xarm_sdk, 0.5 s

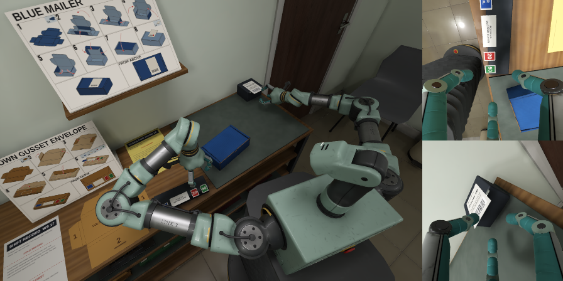R 762 -253 82, 86 21 -47, -46 -11 -88, 53, tips 0 -34 147, 30 17 146, -30 17 146. L 338 291 180, 0 0 -100, 82 57 0, 75, tips 0 45 146, 39 -23 146, -40 -22 146. Base. Camera -77 323 862, 62 -16 -77, -32 -94 -6
right.set_servo_cartesian([761.8, -252.6, 82.1, -118.1, 0.2, -76.1])
right.set_gripper_position(316)
right.move_thumb(0.0, -34.3, 146.7)
right.move_index(29.7, 17.2, 146.4)
right.move_middle(-29.9, 17.2, 146.3)
left.set_servo_cartesian([338.2, 290.9, 180.3, 179.9, 0.0, 124.5])
left.set_gripper_position(447)
left.move_thumb(0.0, 45.4, 146.3)
left.move_index(39.1, -23.0, 146.4)
left.move_middle(-39.5, -22.3, 146.3)
base.move(0.0, 0.0, 0.0)

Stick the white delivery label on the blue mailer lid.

right.set_servo_cartesian([772.0, -248.0, 83.4, -118.1, 0.2, -76.1])
right.set_gripper_position(289)
right.move_thumb(0.0, -30.3, 146.7)
right.move_index(26.7, 15.2, 146.4)
right.move_middle(-28.0, 16.2, 146.3)
left.set_servo_cartesian([338.1, 290.8, 180.3, 179.9, 0.0, 124.5])
left.set_gripper_position(448)
left.move_thumb(0.0, 45.5, 146.3)
left.move_index(39.1, -23.3, 146.2)
left.move_middle(-39.1, -22.5, 146.1)
base.move(0.0, 0.1, 0.0)
